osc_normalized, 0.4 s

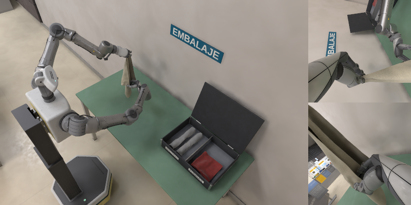R 728 90 203, -49 84 -23, 87 50 0, 18, tips 16 33 134, 25 67 136, 7 67 135, -11 68 131. L 758 108 492, 69 33 -64, -43 90 0, 0, tips 17 -42 135, 26 -51 135, 8 -52 135, -11 -52 131. Base. Camera -143 -1110 1603, 47 47 -75, 72 -69 2

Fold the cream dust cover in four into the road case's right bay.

[0.000, 0.000, 0.000, 0.000, 0.000, 0.000, 0.66, 0.000, 0.000, 0.000, 0.000, 0.000, 0.000, 0.000, 0.000, 0.000, 0.000, 0.000, 0.000, 0.000, 0.000, 0.000, 0.000, 0.000, 0.000, 1.00, 0.000, 0.000, 0.000, 0.000, 0.000, 0.000, 0.000, 0.000, 0.000, 0.000, 0.000, 0.000, 0.000, 0.000, 0.000]
